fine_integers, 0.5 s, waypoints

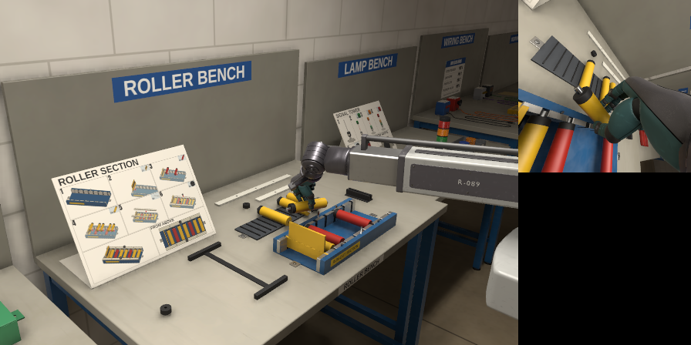R 699 86 112, -9 -34 -94, 96 -29 1, 25, tips 15 26 122, 24 67 123, 6 66 123, -8 28 64, -17 31 56. Base. Camera -115 1110 704, 66 -66 -35, -70 -71 1
69913,8616,11235,23259,17179,-4091,2528,1505,2634,12199,2350,6716,12290,614,6608,12287,-762,2832,6382,-1711,3106,5647,0,0,0

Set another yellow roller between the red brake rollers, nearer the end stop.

64866,6398,10948,27973,10026,-5104,1059,1706,5021,11295,2193,5502,11978,554,5417,11786,-779,2815,6312,-1616,3105,5761,-1,6,3
